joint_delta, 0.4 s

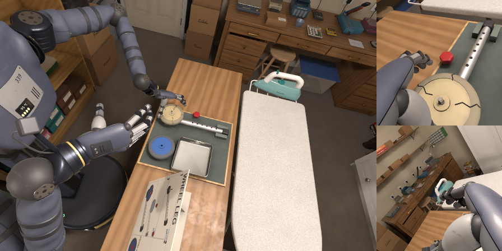R joints 40 27 -7 135 -113 76 -96, 439 -59 491, -2 96 -27, 100 4 7, 96, tips 15 -12 123, 21 106 124, 4 106 125, -13 107 122, -28 104 102. L joints 74 59 -109 114 19 -59 133, 537 251 90, 26 -33 -91, -78 -63 1, 96, tips 15 28 113, 21 -123 112, 4 -126 112, -13 -126 109, -30 -121 88. Torso joints 796. Camera 576 -346 888, 5 55 -83, 99 8 11

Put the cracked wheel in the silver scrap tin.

L468486501472469514519500t500504498i500498499m500501501r500500500l500500500
